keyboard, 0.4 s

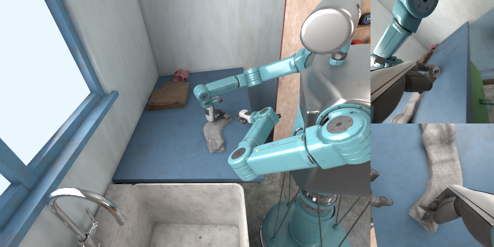R 78 752 997, 67 56 49, -45 83 -33, 0, tips 16 38 125, 22 49 125, 5 46 125. L 174 744 885, -19 94 29, 51 34 -79, 0, tips 33 -78 95, 29 -110 121, 5 -40 64. Base. Camera 1634, -11 61 79, 99 17 0

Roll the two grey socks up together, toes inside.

R> a2 f1 s1 L> a6 w8
